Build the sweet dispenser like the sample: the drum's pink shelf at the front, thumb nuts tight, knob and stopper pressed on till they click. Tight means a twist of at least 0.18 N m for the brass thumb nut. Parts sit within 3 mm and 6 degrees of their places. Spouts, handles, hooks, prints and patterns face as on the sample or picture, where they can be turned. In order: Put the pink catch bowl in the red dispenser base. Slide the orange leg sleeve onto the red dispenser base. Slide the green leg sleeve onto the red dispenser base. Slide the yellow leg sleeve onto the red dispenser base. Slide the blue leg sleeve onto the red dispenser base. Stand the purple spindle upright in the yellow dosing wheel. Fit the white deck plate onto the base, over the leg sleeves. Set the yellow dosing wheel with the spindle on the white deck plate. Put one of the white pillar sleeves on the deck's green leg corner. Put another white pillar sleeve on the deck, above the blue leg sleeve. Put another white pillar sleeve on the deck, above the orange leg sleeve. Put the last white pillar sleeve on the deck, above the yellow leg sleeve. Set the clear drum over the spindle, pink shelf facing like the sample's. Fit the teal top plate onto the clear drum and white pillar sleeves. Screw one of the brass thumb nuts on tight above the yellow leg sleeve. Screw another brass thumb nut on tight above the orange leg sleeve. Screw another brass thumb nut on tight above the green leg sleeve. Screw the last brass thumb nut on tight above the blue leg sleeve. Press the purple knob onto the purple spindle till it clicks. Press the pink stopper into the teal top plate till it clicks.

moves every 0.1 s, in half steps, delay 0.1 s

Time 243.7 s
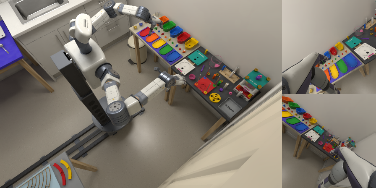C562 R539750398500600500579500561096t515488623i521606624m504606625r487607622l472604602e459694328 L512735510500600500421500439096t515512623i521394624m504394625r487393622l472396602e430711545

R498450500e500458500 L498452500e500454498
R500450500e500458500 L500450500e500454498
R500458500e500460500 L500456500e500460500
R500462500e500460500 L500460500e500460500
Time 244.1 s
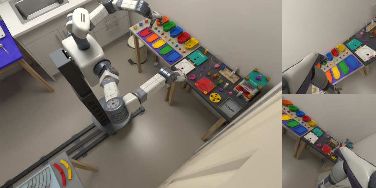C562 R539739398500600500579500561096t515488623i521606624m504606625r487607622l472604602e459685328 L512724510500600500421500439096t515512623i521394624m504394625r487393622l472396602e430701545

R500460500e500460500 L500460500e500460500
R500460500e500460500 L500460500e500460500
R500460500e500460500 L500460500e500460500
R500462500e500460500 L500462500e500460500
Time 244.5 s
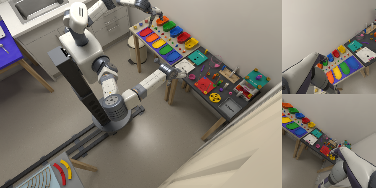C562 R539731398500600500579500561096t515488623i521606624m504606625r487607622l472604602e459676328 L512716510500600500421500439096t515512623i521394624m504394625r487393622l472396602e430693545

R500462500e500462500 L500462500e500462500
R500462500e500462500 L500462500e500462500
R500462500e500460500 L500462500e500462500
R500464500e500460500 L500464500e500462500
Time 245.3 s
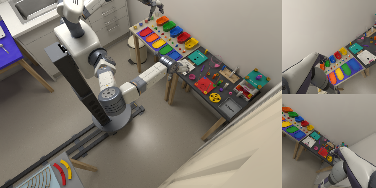C562 R539719398500600500579500561096t515488623i521606624m504606625r487607622l472604602e460662328 L512704510500600500421500439096t515512623i521394624m504394625r487393622l472396602e430679546

hold
hold
hold
B501500498
B502500491
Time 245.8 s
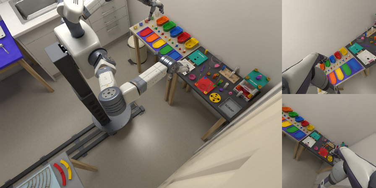C562 R539719398500600500579500561096t515488623i521606624m504606625r487607622l472604602e459662327 L512704510500600500421500439096t515512623i521394624m504394625r487393622l472396602e430679546

B505500480
B508500470
B511500461
B514501452
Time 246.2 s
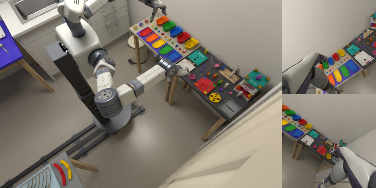C562 R538719389500600500584500555096t515488623i521606624m504606625r487607622l472604602e453662324 L519704503500600500416500445096t515512623i521394624m504394625r487393622l472396602e442679543

B516502444
B518502437
B520503431
B521505427
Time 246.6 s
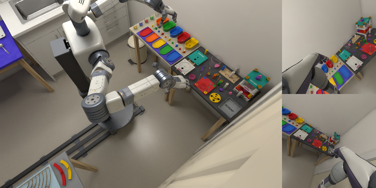C562 R532719364500600500593500537096t515488623i521606624m504606625r487607622l472604602e436662319 L537704480500600500407500463096t515512623i521394624m504394625r487393622l472396602e468679536

B522506424
B522508423
B521509422
B520510424
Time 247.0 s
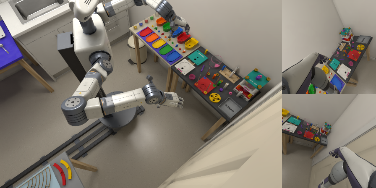C562 R520719343500600500599500516096t515488623i521606624m504606625r487607622l472604602e414662319 L549704455500600500401500484096t515512623i521394624m504394625r487393622l472396602e496679523

B519511424
B518511428
B516512433
B513511440
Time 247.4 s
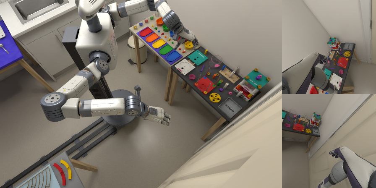C562 R501719325500600500600500494096t515488623i521606624m504606625r487607622l472604602e392662326 L554704428500600500400500506096t515512623i521394624m504394625r487393622l472396602e518679507

B511510448
B509509455
B507507463
B503503473
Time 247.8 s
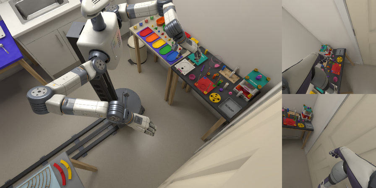C562 R484719317500600500597500477096t515488623i521606624m504606625r487607622l472604602e379662334 L553704409500600500403500523096t515512623i521394624m504394625r487393622l472396602e529679495

B500500484
hold
hold
hold
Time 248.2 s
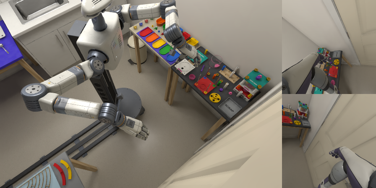C562 R479719314500600500597500474096t515488623i521606624m504606625r487607622l472604602e375662335 L551704404500600500403500526096t515512623i521394624m504394625r487393622l472396602e530679491

hold
hold
hold
hold
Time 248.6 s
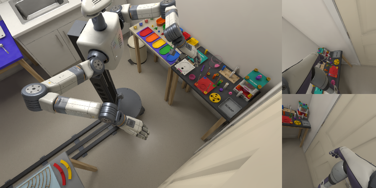C562 R480719315500600500597500474096t515488623i521606624m504606625r487607622l472604602e376662335 L552704405500600500403500525096t515512623i521394624m504394625r487393622l472396602e530679492

hold
hold
hold
hold
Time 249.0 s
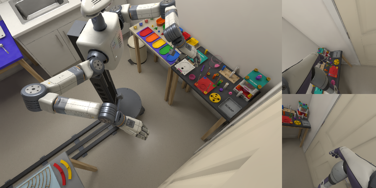C562 R480719315500600500597500474096t515488623i521606624m504606625r487607622l472604602e376662335 L552704405500600500403500526096t515512623i521394624m504394625r487393622l472396602e530679492

Li501500500r500508501l500501501
Li502500500m501500500r500538496l502520507
Li502500500m502500500r502563471l505552498
Lr502553450l507562471
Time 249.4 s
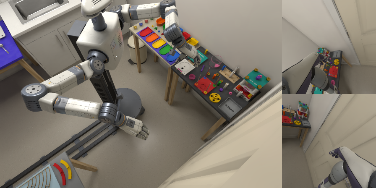C562 R480719315500600500597500474096t515488623i521606624m504606625r487607622l472604602e376662335 L552704405500600500403500526096t515512623i522395624m505394625r487420621l473409608e530679492

Lr502525452l505540452
Lr501504474l502513464
Ll500500483
Lr500500498
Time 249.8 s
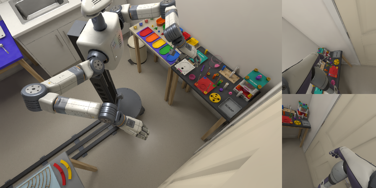C562 R480719315500600500597500474096t515488623i521606624m504606625r487607622l472604602e376662335 L552704405500600500403500526096t515512623i523394624m506394625r490460568l478462564e530679492

L504500501r500500498l500499497
L519500501496500501500
L545500507490498500500e508532508
L579506517485494500500e512552514
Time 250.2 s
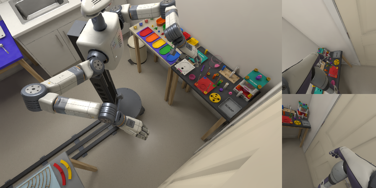C562 R480719315500600500597500474096t515488623i521606624m504606625r487607622l472604602e376662335 L555704405500600498403500525096t515512623i523394624m506394625r490460566l478461560e531682493

L612518536483490498500e513568526
L641534561483484498500e512584530
L660560594487480497500e507600535
L661588624495476497500e498606542
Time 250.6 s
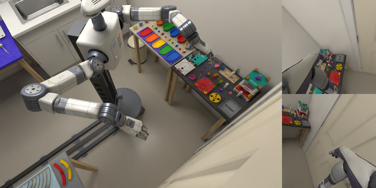C562 R480719315500600500597500474096t515488623i521606624m504606625r487607622l472604602e376662335 L581709414501599486401503516096t515512623i523394624m506394625r490460566l478461560e533699498

L654616653502472500500e492602543
L628632666508472500500e486594545
L599640673515474502500e482586544
L566628655517478504500e480572534
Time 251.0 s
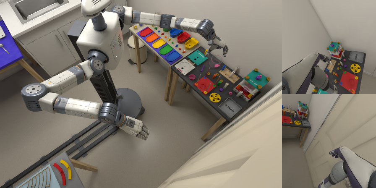C562 R480719315500600500597500474096t515488623i521606624m504606625r487607622l472604602e376662335 L612735447502599490400502497096t515512623i523394624m506394625r490460566l478461560e530720508

L539602624516484504500e482554527
L521568583511490503500e486534520
L507530537506496500500
hold
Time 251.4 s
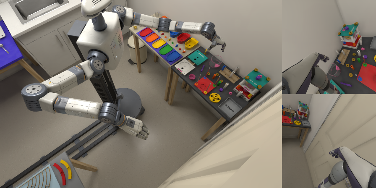C562 R480719315500600500597500474096t515488623i521606624m504606625r487607622l472604602e376662335 L620754471499600499401499487096t515512623i523394624m506394625r490460566l478461560e528727512

hold
L500500500
hold
L500500502
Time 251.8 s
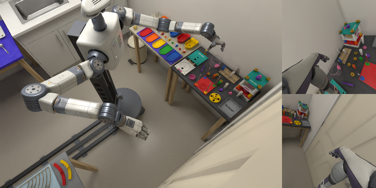C562 R480719315500600500597500474096t515488623i521606624m504606625r487607622l472604602e376662335 L619754471500600500401500487096t515512623i523394624m506394625r490460566l478461560e527728512

L499500504 B500500498
L499500511500498500500 B500500496
L498500515 B500500495
L499500519500496500500 B500500493
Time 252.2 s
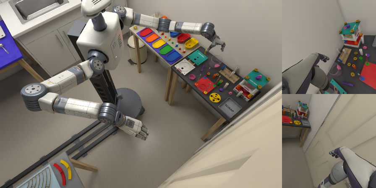C562 R479719314500600500596500474096t515488623i521606624m504606625r487607622l472604602e374662335 L619754471500600500401500487096t515512623i523394624m506394625r490460566l478461560e528728512

L498500525500496500500 B500500491
L497500530500496500500 B500500490
L498498533500496500500 B500500489
L497498538500494500500 B500500487
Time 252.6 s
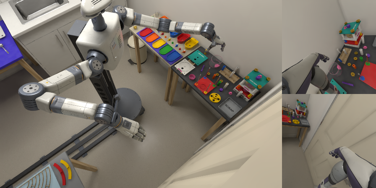C562 R474719312500600500596500471096t515488623i521606624m504606625r487607622l472604602e371662336 L620754471500600500401500487096t515512623i523394624m506394625r490460566l478461560e529729513

L496500542500494500500 B500500485
L495502547500494500500 B500500483
L496500549500494500500 B500500483
L495500553500492500500 B500500482
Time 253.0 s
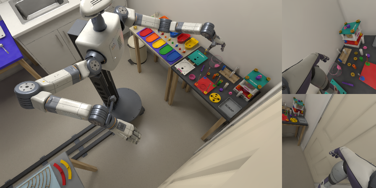C562 R468719310500600500594500466096t515488623i521606624m504606625r487607622l472604602e365662339 L619754471500600500401500487096t515512623i523394624m506394625r490460566l478461560e530731514

L494500557500492500500 B500500480
L494500557500492500500 B500500479
L494500559500490500500 B500500479
L495500563500490500500 B500500478
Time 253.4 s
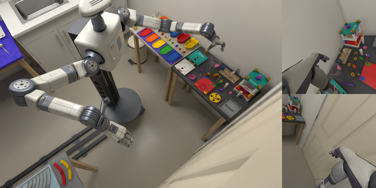C562 R458719307500600500592500461096t515488623i521606624m504606625r487607622l472604602e357662342 L619754471500600500401500487096t515512623i523394624m506394625r490460566l478461560e532733515

L494500565500492500500 B500500477
L494500565500492500500 B500500477
L494500567500490500500 B500500477
L494500567500490500500 B500500476
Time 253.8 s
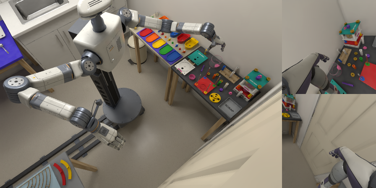C562 R448719305500600500589500454096t515488623i521606624m504606625r487607622l472604602e349662347 L620754471500600500401500487096t515512623i523394624m506394625r490460566l478461560e533734517

L492500568500490502500e487496549 B500500476
L494500567500490500500 B500500476
L494500567500490500500 B500500476
L494500565500490500500 B500500477
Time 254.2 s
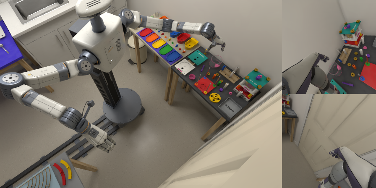C562 R435719303500600500585500447096t515488623i521606624m504606625r487607622l472604602e341662352 L620754471500600500401500487096t515512623i523394624m506394625r490460566l478461560e535734519

L494500565500492500500 B500500477
L494502565500492502500 B500500477
L493500564500490500500 B500500478
L495498561500490500500 B500500479
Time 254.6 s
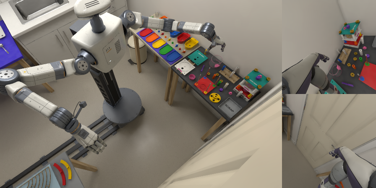C562 R425719302500600500581500442096t515488623i521606624m504606625r487607622l472604602e334662358 L620754471500600500401500487096t515512623i523394624m506394625r490460566l478461560e536734520

L494500557502492500500 B500500479
L496500557500492500500 B500500480
L496500550500494500500 B500500482
L496500549500494500500 B500500483
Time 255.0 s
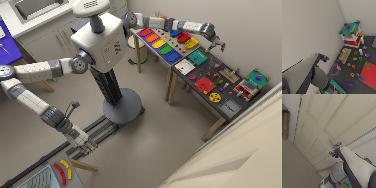C562 R415719301500600500578500437096t515488623i521606624m504606625r487607622l472604602e328662363 L620754471500600500401500487096t515512623i523394624m506394625r490460566l478461560e537732521

L497500544500494500500 B500500484
L498500540500494500500 B500500486
L497500538500494500500 B500500487
L498500533500496500500e493486529 B500500488
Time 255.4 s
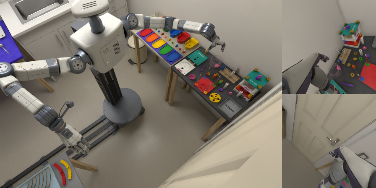C562 R408719302500600500575500433096t515488623i521606624m504606625r487607622l472604602e324662367 L620754470500600500401500487096t515512623i523394624m506394625r490460566l478461560e537731523

L497500528500496500500 B500500489
L498500523 B500500491
L499500519500498502500 B500500493
L500500516500498502500 B500500495
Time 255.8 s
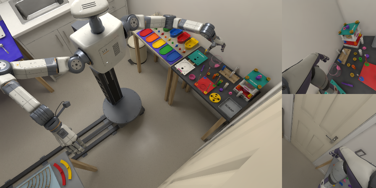C562 R403719302500600500572500431096t515488623i521606624m504606625r487607622l472604602e321662370 L620754470500600500401500488096t515512623i523394624m506394625r490460566l478461560e538729524

L500500510500498500500 B500500497
L499500504
hold
hold
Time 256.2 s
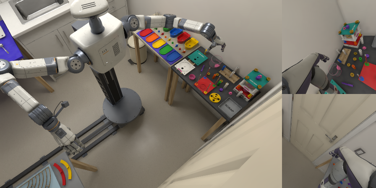C562 R402719302500600500572500430096t515488623i521606624m504606625r487607622l472604602e321662370 L619754470500600500401500487096t515512623i523394624m506394625r490460566l478461560e538728524

hold
L500500502
L499500504 B500500499
L500500508500498500500 B500500497
L499500511 B500500496
L498500515500498500500 B500500495
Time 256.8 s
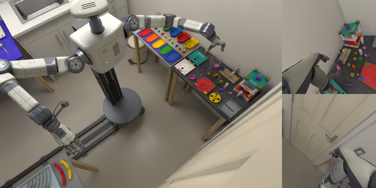C562 R401719302500600500571500430096t515488623i521606624m504606625r487607622l472604602e320662371 L619754470500600500401500487096t515512623i523394624m506394625r490460566l478461560e538728524

L499500519500498500500 B500500494
L500500523500496500500 B500500492
L498500525500496500500 B500500491
L497500530500496500500 B500500490
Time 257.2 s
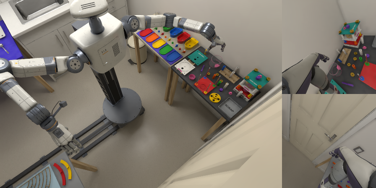C562 R398719303500600500570500429096t515488623i521606624m504606625r487607622l472604602e318662373 L620754471500600500401500487096t515512623i523394624m506394625r490460566l478461560e538726525

L498500532500496500500 B500500489
L497500536500496500500 B500500488
L497500538500494500500 B500500487
L496500540500494500500 B500500486
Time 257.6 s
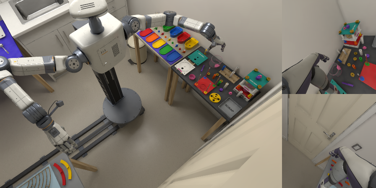C562 R393719303500600500568500426096t515488623i521606624m504606625r487607622l472604602e315662377 L619754471500600500401500488096t515512623i523394624m506394625r490460566l478461560e538723527

L497500544500494500500 B500500485
L495498545500494500500 B500500484
L495498547500492500500e483482531 B500500483
L496500549500492500500e480496528 B500500483
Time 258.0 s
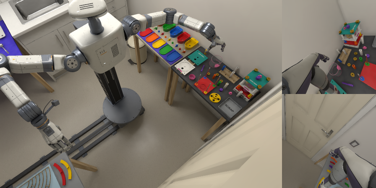C562 R385719305500600500564500423096t515488623i521606624m504606625r487607622l472604602e311662382 L619754471500600500401500487096t515512623i523394624m506394625r490460566l478461560e538719528

L496500550500494500500e477512524 B500500482
L495500553500494500500e476522520 B500500482
L495500555500492500500 B500500481
L496500557500492500500 B500500481
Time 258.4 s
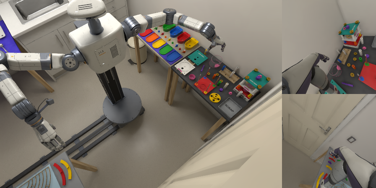C562 R377719307500600500560500420096t515488623i521606624m504606625r487607622l472604602e307662388 L619754471500600499401500488096t515512623i523394624m506394625r490460566l478461560e537723526

L494502559500492500500 B500500480
L494502559502490500500 B500500480
L496500557502490500500 B500500480
L494500559500492502500 B500500480
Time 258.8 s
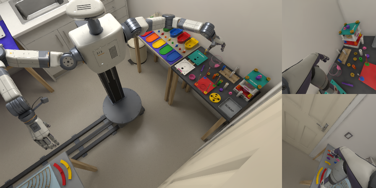C562 R366719310500600500554500416096t515488623i521606624m504606625r487607622l472604602e303662395 L619754471501600500401501487096t515512623i523394624m506394625r490460566l478461560e535730522

L494500559500492502500 B500500479
L494500559500492500500 B500500479
L496500557502492500500 B500500480
L496500557500492500500e478512518 B500500480
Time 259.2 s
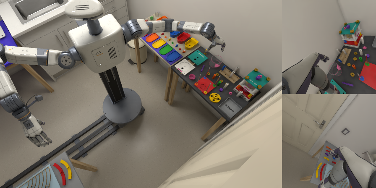C562 R358719313500600500549500413096t515488623i521606624m504606625r487607622l472604602e299662402 L619754471500600499401500487096t515512623i523394624m506394625r490460566l478461560e534735517

L496500557500492500500 B500500481
L493502555500492500500 B500500481
L495500553502492500500 B500500482
L497500552502492500500 B500500482
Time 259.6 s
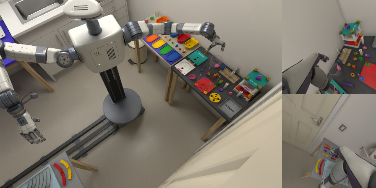C562 R350719317500600500544500410096t515488623i521606624m504606625r487607622l472604602e296662409 L619754471500600499401500487096t515512623i523394624m506394625r490460566l478461560e533738514

L496500549500492500500 B500500482
L495500547500494500500 B500500483
L495500547500494500500 B500500484
L497500544500494500500 B500500485
